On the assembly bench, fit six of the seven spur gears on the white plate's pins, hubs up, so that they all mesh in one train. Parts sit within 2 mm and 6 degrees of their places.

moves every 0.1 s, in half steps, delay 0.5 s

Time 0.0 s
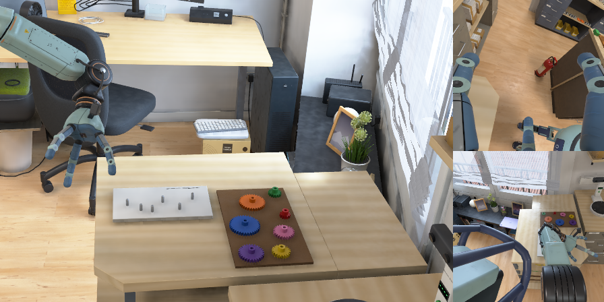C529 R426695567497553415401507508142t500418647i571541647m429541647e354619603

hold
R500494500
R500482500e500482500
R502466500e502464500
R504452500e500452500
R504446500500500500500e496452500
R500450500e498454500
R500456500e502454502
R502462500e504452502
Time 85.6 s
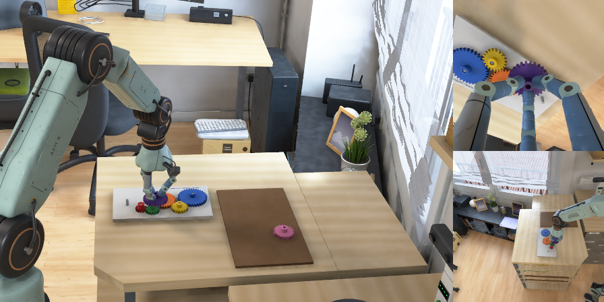C529 R463736610502600502403502478012t500485646i512507646m489507646e434616548

R485520508
R494512503
R500506500
hold
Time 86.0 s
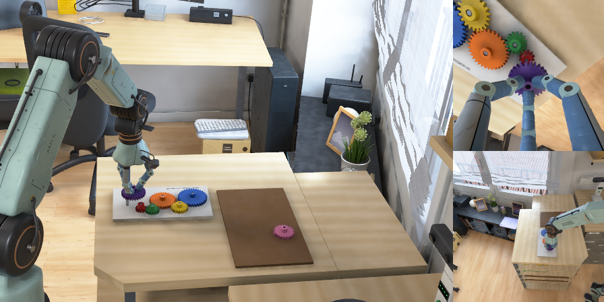C529 R450739617502600503405502470012t500485646i512507646m489507646e429618553

hold
R500500500
hold
R500502500500498500500
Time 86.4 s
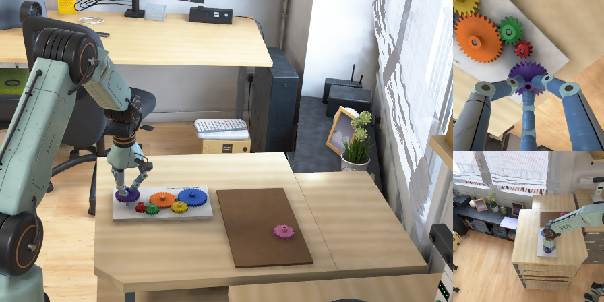C529 R448742618501600503405502470012t500485646i512507646m489507646e428620554

R498506498
R498510496500498500500
R498510498
R500510500
R500510500
R500512500i491493495m509492494
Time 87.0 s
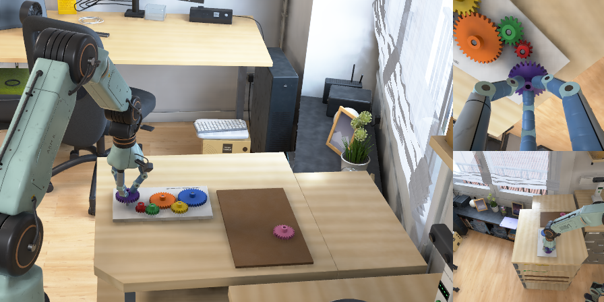C529 R448742618501600503405502469012t500485646i512507646m489507646e428620555

R500512500
R500512502
R500512502
R500510500
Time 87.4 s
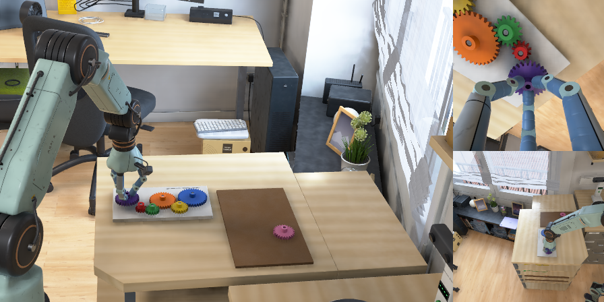C529 R447745618501600503405502469012t500485646i512507646m489507646e428621555

R500510500
hold
hold
R500500500
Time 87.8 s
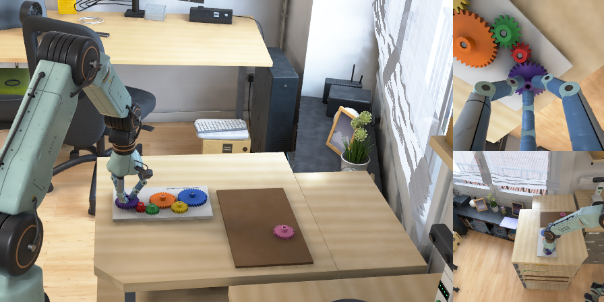C529 R448747618501600503405502469012t500485646i513506646m489506646e429622557

hold
hold
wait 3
Rt500505498i496497498m505497498
Rt500499500i499500500m501500500
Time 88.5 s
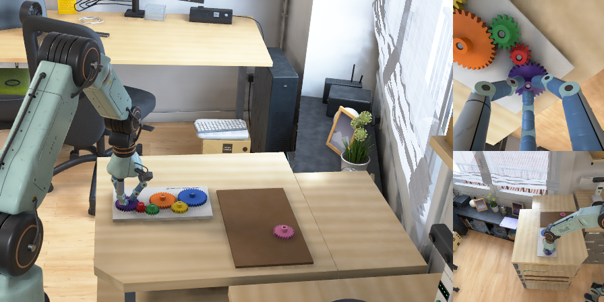C529 R448748618501600503405502469014t500484647i513507646m488507647e429623557

Rt500498500i502501500m498501500
R498502502t500496500i504502500m496502500
Rt500495500i505503500m494503500
Ri505504500m494503500
Rt500498500i505504501
Ri505504501m497502500
R502494500m499501500
R502484500
R500468498502500500500i500500501
R498452498508500497500i498499500
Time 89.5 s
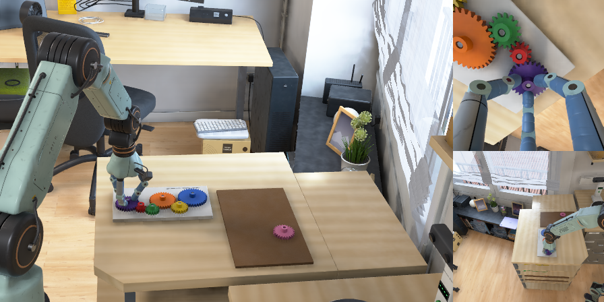C529 R447748618501600503405502469025t500479647i517509646m483509646e429623557

R500432498517500494500
R500414496529500491500i498499500
R497404494535500490500
R497400494539500490500
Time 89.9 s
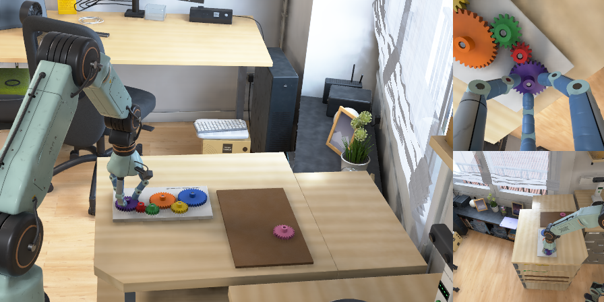C529 R448746618501600503405502469029t500478647i521512646m481511646e428621555

R500406496537500490500
R500416496531500491500
R498430498525500491500
R498446500521500494500
